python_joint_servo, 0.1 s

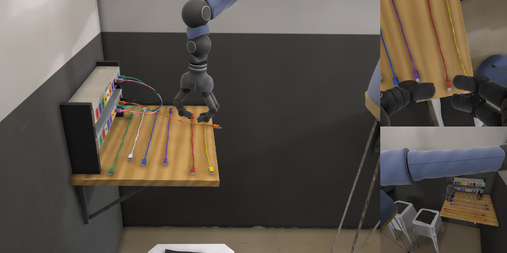R joints 96 70 -118 120 -69 -11 -25, 577 -462 1029, 3 -1 -100, -96 29 -4, 23, tips 0 -23 158, 15 22 160, -15 22 160. Torso joints 932. Base. Camera 593 594 1557, 0 -88 -47, -100 -1 1
arm.servo_j([1.675, 1.213, -2.058, 2.088, -1.200, -0.196, -0.443])
arm.gripper.move(0.023)
arm.move_thumb(0.000, -0.023, 0.158)
arm.move_index(0.015, 0.022, 0.160)
arm.move_middle(-0.015, 0.022, 0.160)
torso.move(0.932)
base.move(0.000, 0.000, 0.000)

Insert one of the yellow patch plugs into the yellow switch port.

arm.servo_j([1.582, 1.204, -2.080, 2.121, -1.098, -0.295, -0.624])
arm.move_thumb(0.000, -0.024, 0.158)
arm.move_index(0.015, 0.023, 0.160)
